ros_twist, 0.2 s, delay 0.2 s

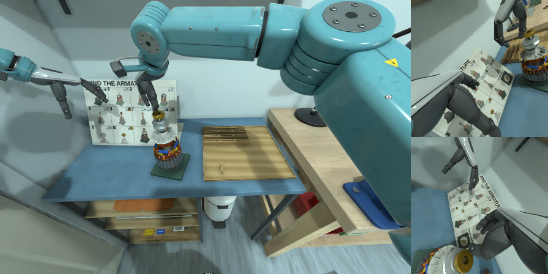R 598 67 1082, 0 0 -100, 90 44 0, 36, tips 16 27 123, 21 77 125, 4 77 125. L 667 290 1067, -5 -14 -99, -68 73 -7, 96, tips 15 12 123, 21 -106 124, 4 -106 125. Base. Head -12 42. Camera 177 -17 1303, 73 -15 -67, -21 -98 0

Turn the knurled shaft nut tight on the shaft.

right_twist: {linear: {x: -0.048, y: -0.024, z: -0.002}, angular: {x: 0.00, y: 0.00, z: 0.00}}
right_gripper: {position: 0.044}
right_thumb: {thumb_x: 0.003, thumb_y: -0.022, thumb_z: -0.002}
right_index: {index_x: 0.000, index_y: 0.000, index_z: 0.000}
right_middle: {middle_x: 0.000, middle_y: 0.000, middle_z: 0.000}
left_twist: {linear: {x: 0.000, y: 0.000, z: 0.000}, angular: {x: 0.00, y: 0.00, z: 0.00}}
left_gripper: {position: 0.096}
left_thumb: {thumb_x: 0.000, thumb_y: 0.000, thumb_z: 0.000}
left_index: {index_x: 0.000, index_y: 0.000, index_z: 0.000}
left_middle: {middle_x: 0.000, middle_y: 0.000, middle_z: 0.000}
cmd_vel: {linear: {x: 0.000, y: 0.000}, angular: {z: 0.00}}
head: {pan: 0.00, tilt: 0.00}
